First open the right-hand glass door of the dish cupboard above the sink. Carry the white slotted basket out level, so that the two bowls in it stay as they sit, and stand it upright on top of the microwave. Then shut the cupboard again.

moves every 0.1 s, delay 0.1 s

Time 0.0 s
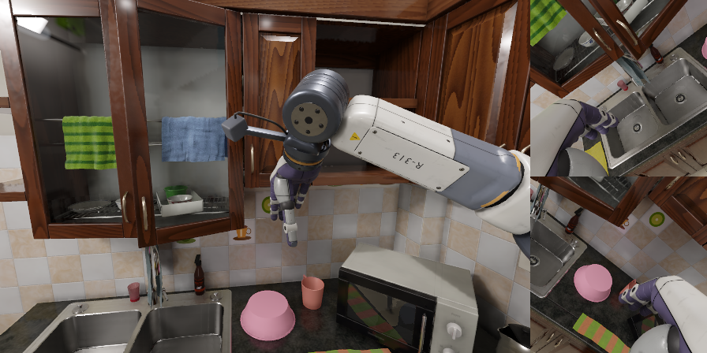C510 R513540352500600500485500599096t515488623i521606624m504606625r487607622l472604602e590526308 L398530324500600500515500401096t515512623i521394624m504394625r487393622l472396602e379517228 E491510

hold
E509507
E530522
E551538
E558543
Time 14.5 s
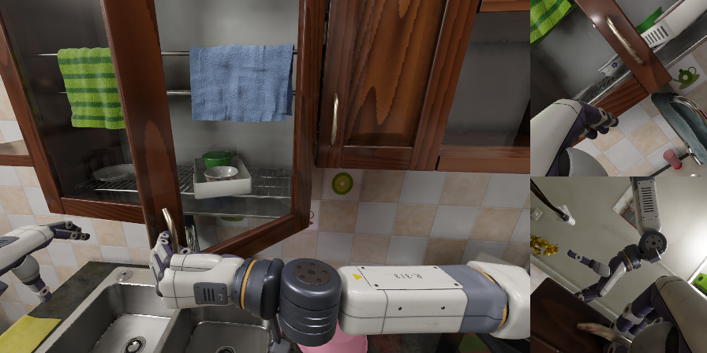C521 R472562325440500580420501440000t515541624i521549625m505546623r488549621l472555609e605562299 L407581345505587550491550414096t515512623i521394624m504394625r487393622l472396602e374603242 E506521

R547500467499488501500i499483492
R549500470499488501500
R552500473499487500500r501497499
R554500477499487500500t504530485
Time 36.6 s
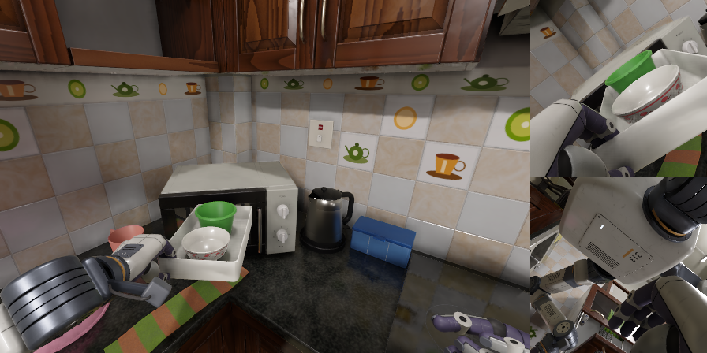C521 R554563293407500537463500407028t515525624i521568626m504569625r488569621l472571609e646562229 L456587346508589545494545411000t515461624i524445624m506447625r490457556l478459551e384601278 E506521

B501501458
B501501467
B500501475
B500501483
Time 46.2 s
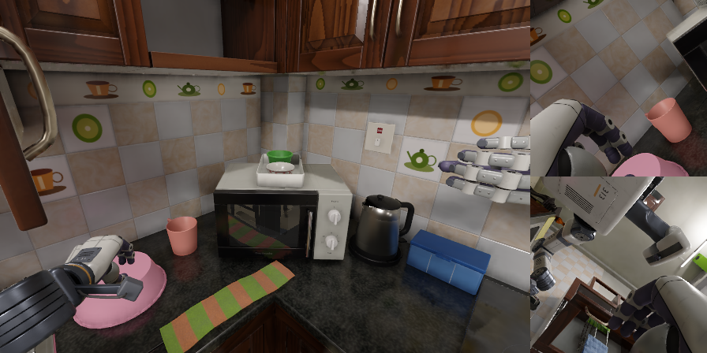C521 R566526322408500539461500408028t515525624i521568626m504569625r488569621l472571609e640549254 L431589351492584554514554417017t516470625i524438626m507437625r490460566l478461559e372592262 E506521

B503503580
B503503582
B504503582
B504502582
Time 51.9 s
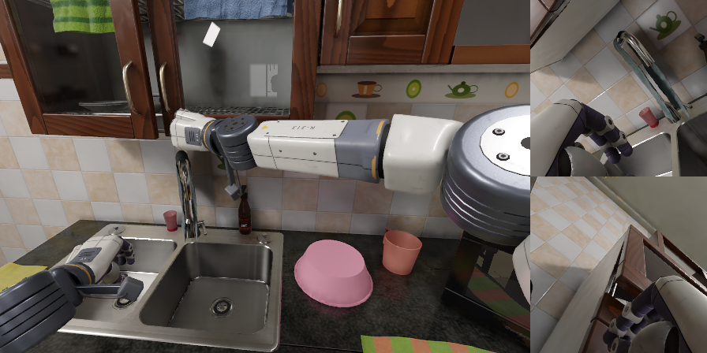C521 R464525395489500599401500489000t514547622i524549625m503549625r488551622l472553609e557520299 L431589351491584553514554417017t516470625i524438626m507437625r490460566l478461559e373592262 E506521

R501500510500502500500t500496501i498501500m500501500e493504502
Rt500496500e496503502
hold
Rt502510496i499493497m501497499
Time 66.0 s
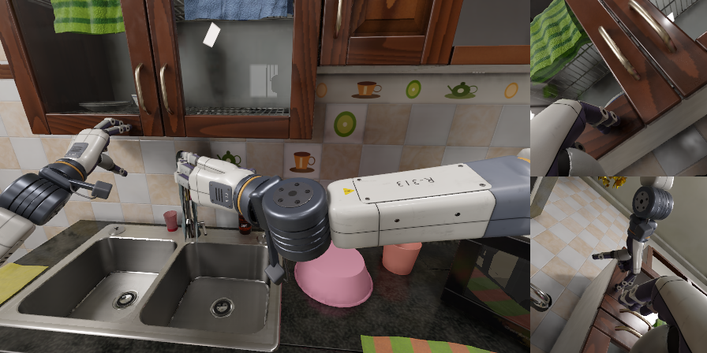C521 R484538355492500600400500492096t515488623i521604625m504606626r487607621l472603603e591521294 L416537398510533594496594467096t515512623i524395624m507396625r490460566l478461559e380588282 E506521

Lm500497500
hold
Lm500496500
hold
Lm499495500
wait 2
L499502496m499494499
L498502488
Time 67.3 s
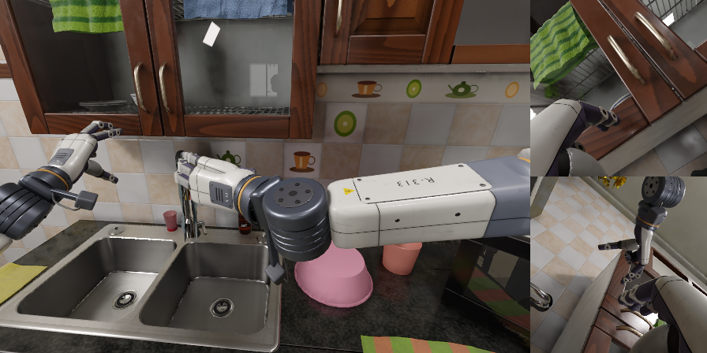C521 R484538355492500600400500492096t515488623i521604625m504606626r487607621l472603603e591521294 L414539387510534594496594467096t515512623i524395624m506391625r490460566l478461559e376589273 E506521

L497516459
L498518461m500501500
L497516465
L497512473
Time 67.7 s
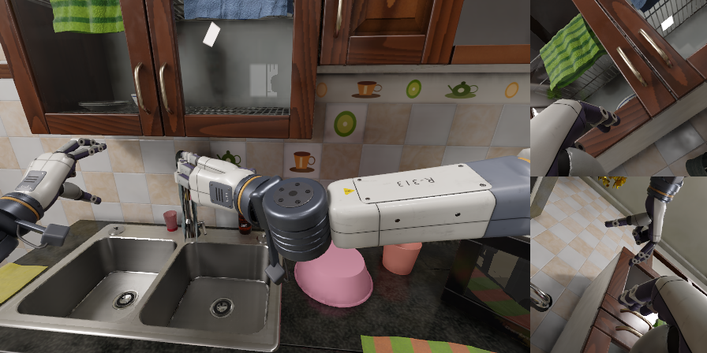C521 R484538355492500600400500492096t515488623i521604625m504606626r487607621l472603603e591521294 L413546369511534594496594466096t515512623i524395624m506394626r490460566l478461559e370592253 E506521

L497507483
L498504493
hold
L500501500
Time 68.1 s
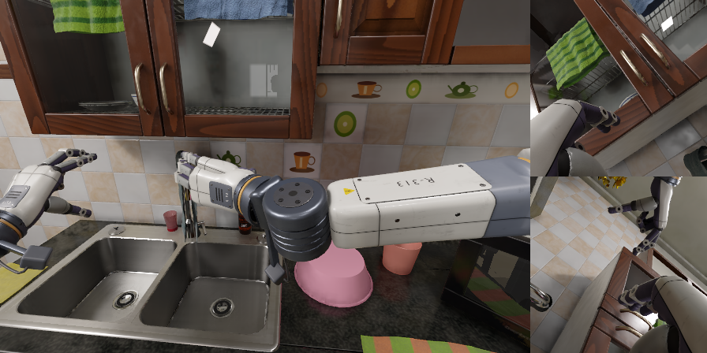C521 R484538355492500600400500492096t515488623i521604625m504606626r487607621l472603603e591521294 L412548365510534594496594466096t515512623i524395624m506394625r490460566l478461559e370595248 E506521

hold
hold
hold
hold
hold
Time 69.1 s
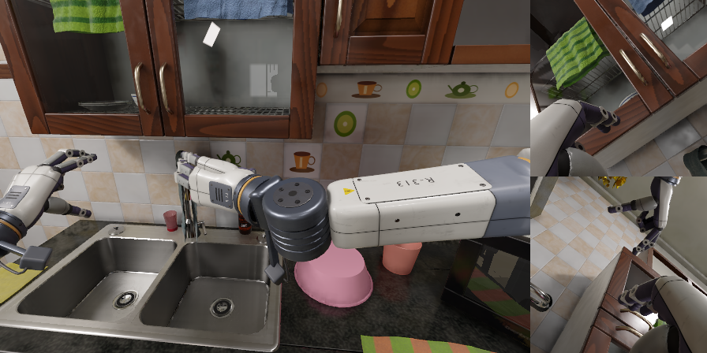C521 R484538355492500600400500492096t515488623i521604625m504606626r487607621l472603603e591521294 L412548365510534593496594466096t515512623i524395624m506394625r490460566l478461559e370595248 E506521

done
